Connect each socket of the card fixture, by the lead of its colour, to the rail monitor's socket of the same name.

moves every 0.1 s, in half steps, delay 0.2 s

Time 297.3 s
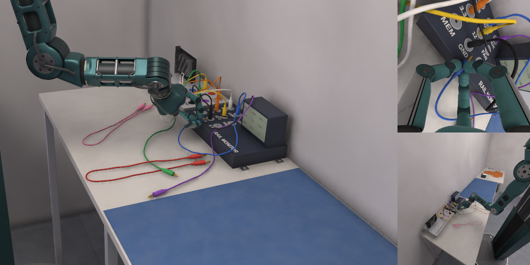C527 R507657581569564534567461437008t500486652i509505651m488507652e413607550

R498508499502500497500t500497500i506503501
R500506500t500499500i503502501
Ri501500500
hold
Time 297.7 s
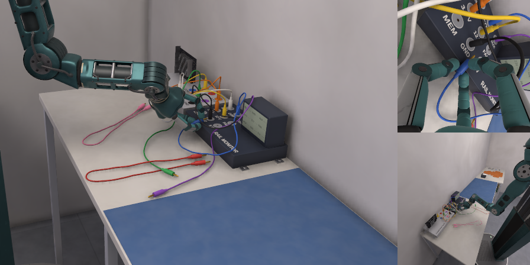C527 R507658581571562535566460436018t500483652i515509652m485509653e412607550

Ri499499500
hold
hold
hold
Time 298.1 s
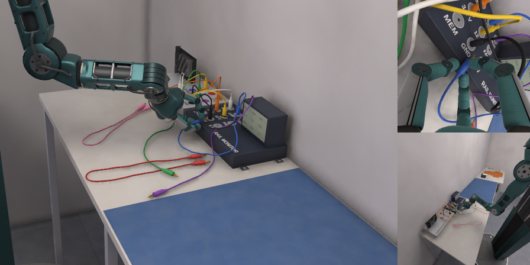C527 R507659581571561535566460436019t500482652i516509653m485509653e412607550

Ri499499499
Rm501500500
Rt500505500m505497500
hold
Rt500505500m505497500
